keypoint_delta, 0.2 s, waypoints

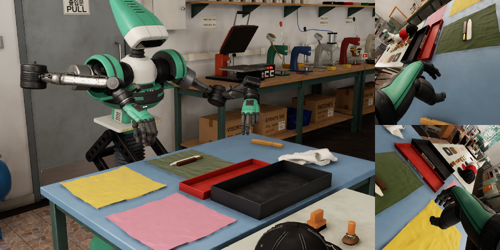R -156 408 1471, 0 100 0, 86 0 -51, 40, tips 15 20 124, 21 74 126, 4 74 126, -12 75 122, -27 77 109. L 251 466 1831, 0 100 -1, 19 1 98, 46, tips 15 -17 124, 24 -77 125, 6 -78 126, -10 -40 66, -21 -39 60. Base. Camera 555, 0 23 97, 100 1 0

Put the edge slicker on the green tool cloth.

R500500500497501503504501497t500499500i500500500m500500500r500500500l500500500 L535502521509500493492500506t500500500i500500500m500500500r500500500l500500500 B500500500
